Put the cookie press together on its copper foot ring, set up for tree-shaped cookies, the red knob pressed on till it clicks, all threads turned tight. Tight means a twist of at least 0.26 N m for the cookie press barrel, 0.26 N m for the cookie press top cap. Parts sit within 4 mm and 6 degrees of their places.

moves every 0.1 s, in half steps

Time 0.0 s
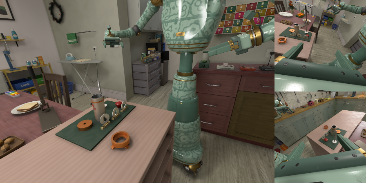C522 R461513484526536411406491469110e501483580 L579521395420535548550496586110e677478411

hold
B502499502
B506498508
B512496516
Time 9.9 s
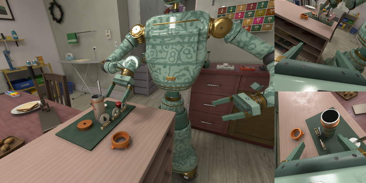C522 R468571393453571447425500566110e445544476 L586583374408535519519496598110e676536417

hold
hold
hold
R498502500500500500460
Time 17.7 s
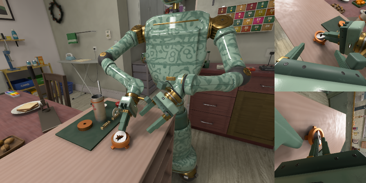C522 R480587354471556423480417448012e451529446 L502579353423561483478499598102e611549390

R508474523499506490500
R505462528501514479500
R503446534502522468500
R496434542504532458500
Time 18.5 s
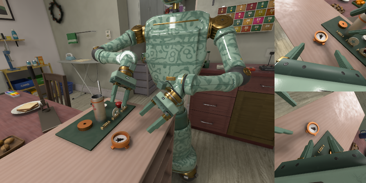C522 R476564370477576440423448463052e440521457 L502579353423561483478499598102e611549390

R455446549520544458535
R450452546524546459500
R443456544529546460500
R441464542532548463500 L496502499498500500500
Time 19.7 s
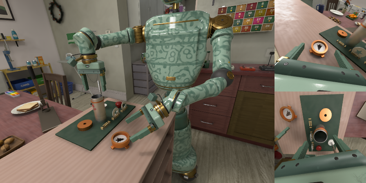C522 R448556389500600500404500526082e433504461 L487585350412543480478500598102e598553396

R500504502500500500500 L496500499499500502500
R500500500
hold
hold
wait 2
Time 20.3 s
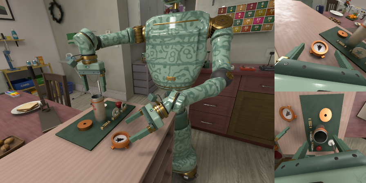C522 R448557389500600500404500527082e433504461 L486585350412542480478500598102e597552396

hold
L500498502
hold
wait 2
R500510502 L489510499
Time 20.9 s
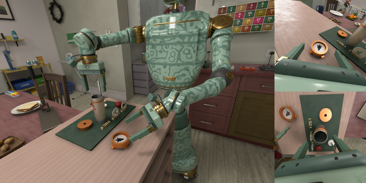C522 R448557389500600500404500527082e433504461 L486585350412542480478500598102e597552396

R500524502 L476522496
R499540502 L461532493
R499546502 L456536491
R500534502 L465528492
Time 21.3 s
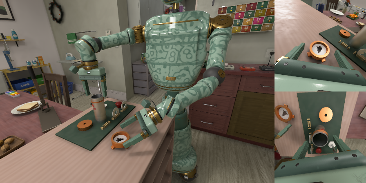C522 R448564390500600500404500526082e434508461 L479591349411542481478500598102e587549397

R502520501 L478518495
L491508498
hold
R500498500
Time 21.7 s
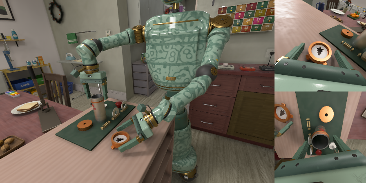C522 R448567390500600500404500526082e434510461 L476594348412542480478500598102e580547399

R500498500500500500460 L500498500500500500460
R500500500500500500460 L500500500500500500460
R500500500500500500460 L500500500500500500460
R500500500500500500490 L500500502500500500490
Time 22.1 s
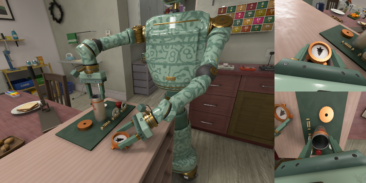C522 R448567390500600500404500526056e434510461 L476594348412542480478500598071e580547399

R500500502500500500490 L500500502500500500490
R500500502500500500490 L500500500500500500490
L500500500
hold
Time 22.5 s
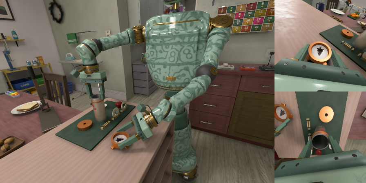C522 R448567390500600500404500526055e434510461 L476594348412542480478500598071e580547399

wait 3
R500486500
R501466498500496500500
R513434486498480500500
R527416470496462501500e507458471
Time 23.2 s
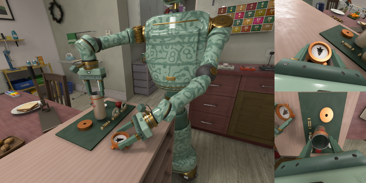C522 R449560389500600499402500521055e434507460 L476594348412542480478500598071e580547399

R552420443495448503500
R572442419495442503500
R585468404493438504500
R585492398493438504500
